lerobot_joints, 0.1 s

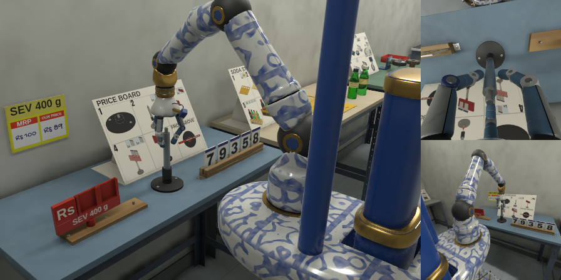R joints -6 32 -13 96 9 53 -63, 546 -35 161, 0 0 -100, 62 79 0, 31, tips 0 -23 147, 20 12 147, -20 12 146. Torso joints 532. Base. Camera -352 843 664, 59 -72 -37, -77 -64 2
{"j1.pos": -5.6, "j2.pos": 32.3, "j3.pos": -13.2, "j4.pos": 95.8, "j5.pos": 8.9, "j6.pos": 52.9, "j7.pos": -63.0, "grip.pos": 22, "thumb_x.pos": 0.0, "thumb_y.pos": -23.2, "thumb_z.pos": 146.8, "index_x.pos": 20.4, "index_y.pos": 11.6, "index_z.pos": 147.0, "middle_x.pos": -20.5, "middle_y.pos": 11.8, "middle_z.pos": 146.2, "t1.pos": 532.5, "forward.pos": 0.0, "left.pos": 0.0, "turn_left.pos": 0.0}

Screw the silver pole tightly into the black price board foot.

{"j1.pos": -0.9, "j2.pos": 31.8, "j3.pos": -6.7, "j4.pos": 95.7, "j5.pos": 4.6, "j6.pos": 52.8, "j7.pos": -85.1, "grip.pos": 22, "thumb_x.pos": 0.0, "thumb_y.pos": -23.3, "thumb_z.pos": 146.7, "index_x.pos": 21.0, "index_y.pos": 11.9, "index_z.pos": 147.0, "middle_x.pos": -21.0, "middle_y.pos": 12.5, "middle_z.pos": 146.2, "t1.pos": 532.5, "forward.pos": 0.1, "left.pos": 0.0, "turn_left.pos": 0.0}
